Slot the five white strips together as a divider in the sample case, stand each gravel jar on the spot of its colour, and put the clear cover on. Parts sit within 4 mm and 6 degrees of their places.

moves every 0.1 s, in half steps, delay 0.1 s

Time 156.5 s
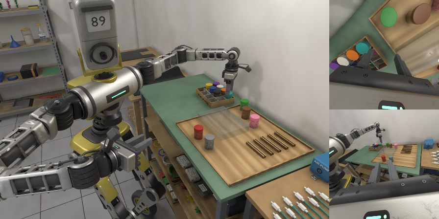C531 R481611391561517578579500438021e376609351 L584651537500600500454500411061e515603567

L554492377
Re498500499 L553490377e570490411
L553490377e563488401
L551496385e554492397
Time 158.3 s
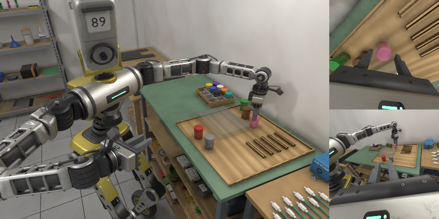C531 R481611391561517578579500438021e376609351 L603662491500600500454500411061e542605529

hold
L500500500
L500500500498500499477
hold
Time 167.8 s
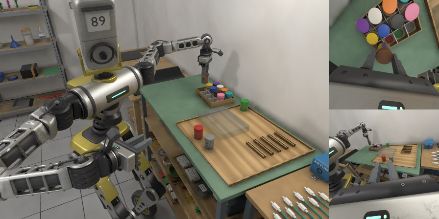C531 R481611391561517578579500439021e376609351 L553643584500600500454500411043e483599581

L491524514
L499516502
L500506500
hold
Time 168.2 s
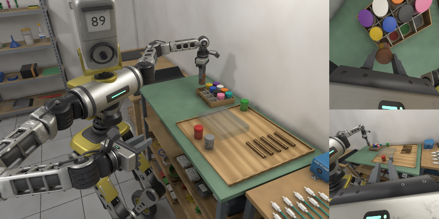C531 R481611391561517578579500438021e376609351 L550647587500600500454500411043e479599582

hold
hold
L501520498
L501542498
L500552500
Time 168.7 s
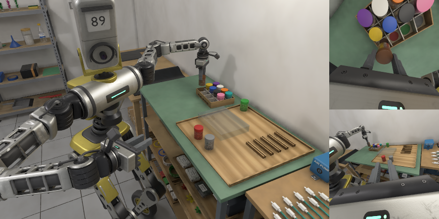C531 R481611391561517578579500438021e376609351 L550650587500600500454500411043e479599582

L500552500
L500550500
L500544500e502516501
L500534500
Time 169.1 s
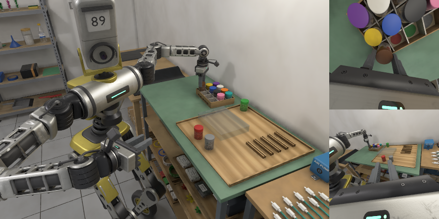C531 R481611391561517578579500438021e376609351 L550660587500600500454500411043e479600582

L500522500
L500510500
hold
hold
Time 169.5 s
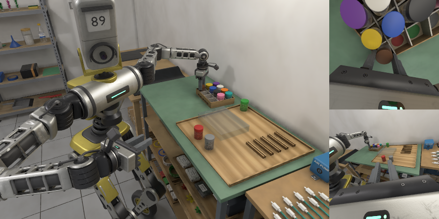C531 R481611391561517578579500438021e376609351 L550665587500600500454500411043e479602582

L500500500500498500510
L500500500500498500509
L500500500500500500500
hold
L500496500
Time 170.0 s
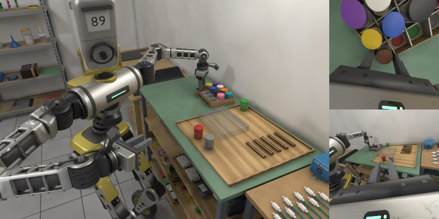C531 R481611391561517578579500438021e376609351 L550665587500600500455500411052e479602582

L500472500
L499448493500500500509
L493444462
L488452426e488496501
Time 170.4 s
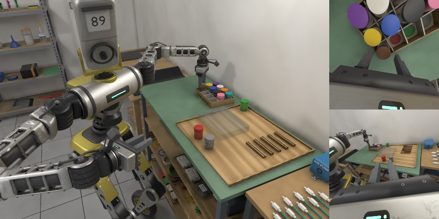C531 R481611391561517578579500438021e376609351 L550659587500600500455500411059e478601582

L482470397
L479486383
L477494377e512502499
L478496375
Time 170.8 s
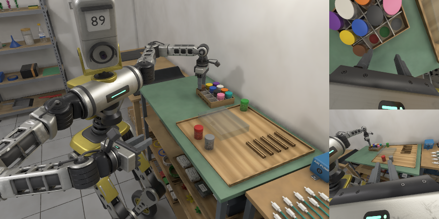C531 R481611391561517578579500438021e376609351 L547652566500600500455500411061e477599582

L478496375
L479494374
L479494374e567504484
L478496375e578510479
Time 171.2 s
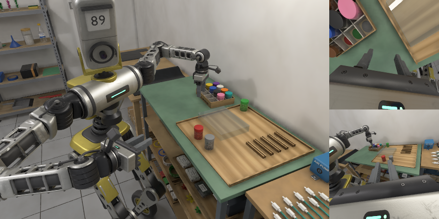C531 R481611391561517578579500438021e376609351 L543651539500600501455501411061e484599581

L480496376e592512468
L480494376
L478494375
L477494377
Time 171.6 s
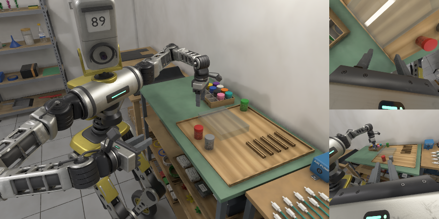C531 R481611391561517578579500438021e376609351 L538650511500600501454501411061e504601574

L479494378
L479496378
L481508392
L486520416
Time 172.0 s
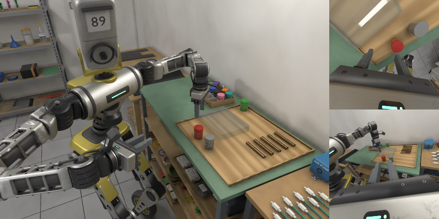C531 R481611391561517578579500438021e376609351 L533649481500600500454500411061e528604555

L492528455e526506457
L498528486
L500516500
hold
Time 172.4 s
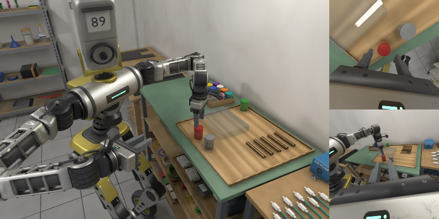C531 R481611391561517578579500438021e376609351 L532654473500600500455500411061e535606545

L500500500
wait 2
L500524500
L498548499
L498550499
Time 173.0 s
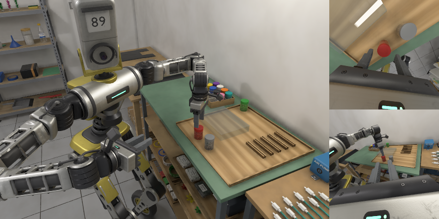C531 R481611391561517578579500438021e376609351 L532655473500600500455500411061e535607545

L500538500
L500522500
hold
hold
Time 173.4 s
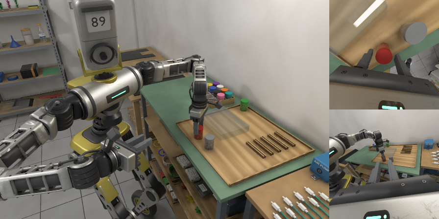C531 R481611391561517578579500438021e376609351 L532665473500600500455500411061e535609545

L500500500500500500477
hold
hold
hold
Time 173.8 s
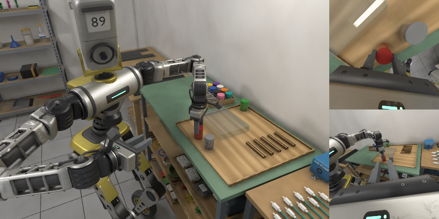C531 R481611391561517578579500438021e376609351 L531665473500600500455500411043e535609545

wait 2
L500470500
L500440500
L501418503
L503412512
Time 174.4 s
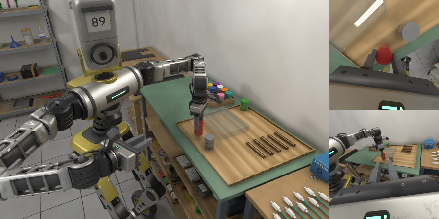C531 R481611391561517578579500438021e376609351 L531657473500600500455500411043e535608545

L511424547
L521448584
L525474608
L527492618
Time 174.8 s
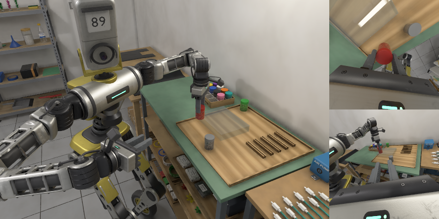C531 R481611391561517578579500439021e376609351 L535642486500600500455500411043e529603553

L528498621
L530500622e401494571
L530500622e406502556
L528500621e412502543
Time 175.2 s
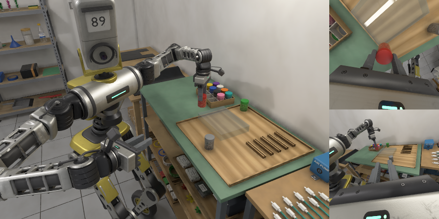C531 R481611391561517578579500439021e376609351 L541642512500600499455499411043e508601572

L527500623e424504531
L527500623
L530500622e445482514
L531500620
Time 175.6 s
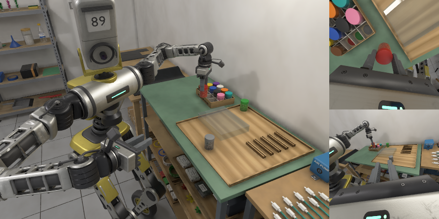C531 R481611391561517578579500439021e376609351 L546642539499600499455499411043e490602580

L530498622
L529500619
L526506607
L522512587
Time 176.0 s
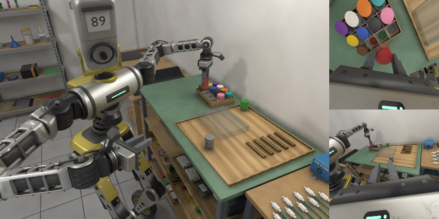C531 R481611391561517578579500438021e376609351 L552642566500600499455499411043e483599581

L514520551e504508500
L508524517
L503516499
hold
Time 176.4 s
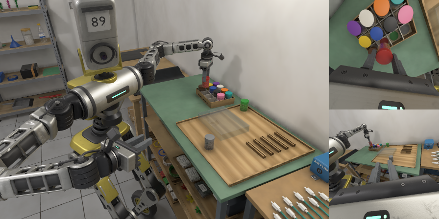C531 R481611391561517578579500438021e376609351 L554647575500600500455500411043e483600581

L501500498
hold
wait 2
L501522498
L502544496
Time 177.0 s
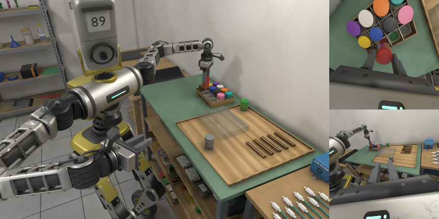C531 R481611391561517578579500438021e376609351 L555647575500600500455500411043e483599581

L501552498
L500552500
L500548500
L500544500
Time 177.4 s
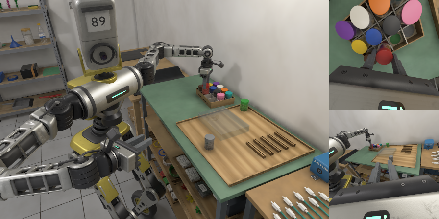C531 R481611391561517578579500438021e376609351 L555659575500600500455500411043e483600581

L500534500e497510501
L500522500
L500510500
hold
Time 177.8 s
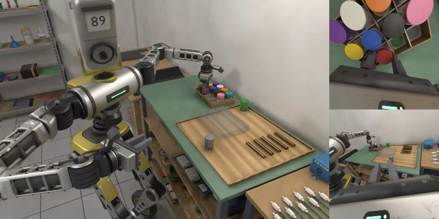C531 R481611391561517578579500439021e376609351 L555665575500600500455500411043e483602581

hold
L499500502500500500510
L500500500500500500509
L500500500
hold
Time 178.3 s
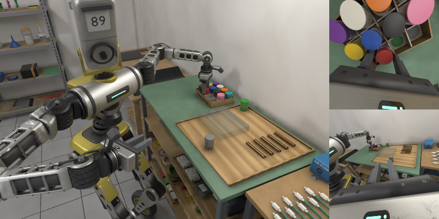C531 R481611391561517578579500438021e376609351 L555666575500600500455500411052e483602581

L500486500
L500458500
L516440483500494496509
L546442457500480491500
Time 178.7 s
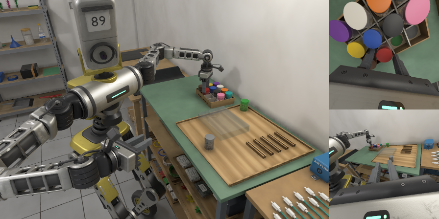C531 R481611391561517578579500438021e376609351 L555661575500600500455500411052e483601581

L574458435498466486500e554508488
L591476421498458481500e568512481
L599484414498454479500e576506473
L600488412498454479500e581506467
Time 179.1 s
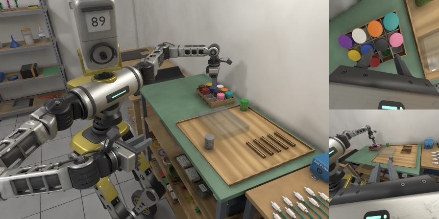C531 R481611391561517578579500438021e376609351 L566652564508600500472502404061e493601579

L599488414498454479500
L599488414499454478500
L592496419498456479500
L580508431498462481500
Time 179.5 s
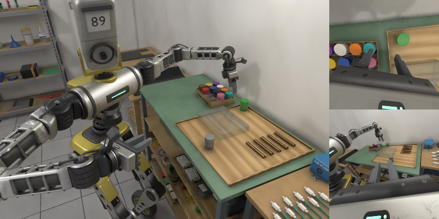C531 R481611391561517578579500438021e376609351 L591649543525597506511503401061e512602569

L555518453498474486500
L524526480
L505524498
L499512502500500500500
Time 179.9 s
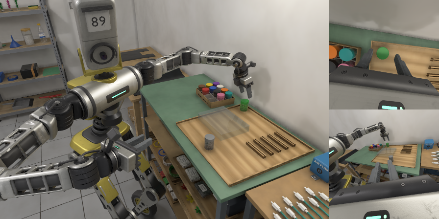C531 R481611391561517578579500438021e376609351 L604653532532594510530500405061e522604561

hold
hold
hold
hold
L497524501
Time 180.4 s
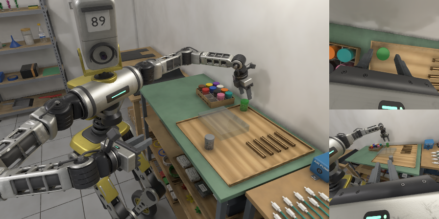C531 R481611391561517578579500438021e376609351 L604654533532594510530500405061e522604561

L497546501
L497548501
L498536499
L498520499
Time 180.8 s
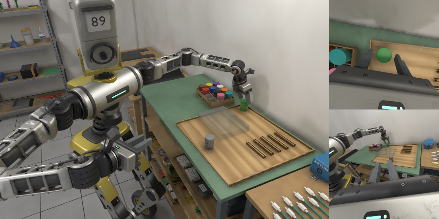C531 R481611391561517578579500438021e376609351 L603662533532594510530500405061e522604561

hold
L500502500
L500500500501500498477
hold
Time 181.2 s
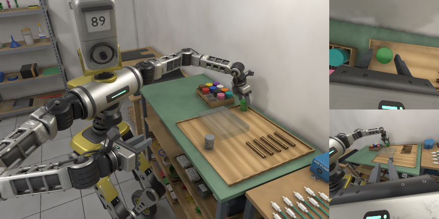C531 R481611391561517578579500438021e376609351 L603664533532594510530500405061e522605561

hold
hold
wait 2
L500472500
L500440500
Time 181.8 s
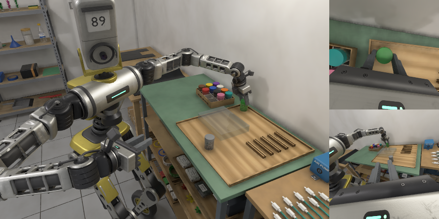C531 R481611391561517578579500438021e376609351 L603664533533594511530500405043e522605561

L497414501500498500500
L490408508500494500500
L457426531500476500500
L421452556500458500500
